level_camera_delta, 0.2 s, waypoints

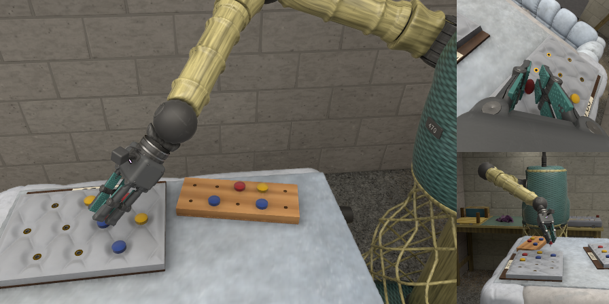R -250 546 537, -63 67 -39, -53 0 85, 19. Camera 681, 0 60 80, 100 0 0

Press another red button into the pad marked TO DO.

R453515481500507501481
